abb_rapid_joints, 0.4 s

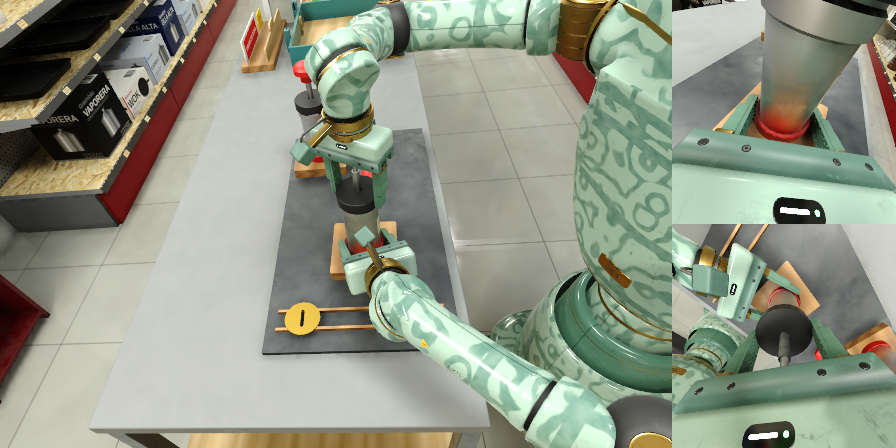R joints 92 47 -69 109 -142 133 153, 492 -220 932, -1 0 -100, 63 -78 0, 70. L joints 68 1 -80 68 121 -37 125, 491 -221 806, -5 -93 -36, -100 6 0, 70. Torso joints 226. Base. Camera 622 243 1383, -12 -67 -73, -94 31 -12
T_ROB_R: MoveAbsJ [91.9,46.5,-68.7,109.4,-141.7,133.2,153.0], vmax, fine, tool0;
T_ROB_R: g_MoveTo 69.8;
T_ROB_L: MoveAbsJ [67.9,1.5,-79.9,67.8,121.3,-36.5,124.9], vmax, fine, tool0;
T_ROB_L: g_MoveTo 69.7;
Set_torso [226.2];
Set_base [0.0,0.0,0.0];

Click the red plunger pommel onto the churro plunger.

T_ROB_R: MoveAbsJ [92.2,46.5,-68.5,109.1,-141.9,133.8,154.3], vmax, fine, tool0;
T_ROB_R: g_MoveTo 85.9;
T_ROB_L: MoveAbsJ [68.2,2.0,-81.5,69.0,118.8,-33.1,127.2], vmax, fine, tool0;
T_ROB_L: g_MoveTo 59.0;
Set_base [0.0,0.1,0.0];
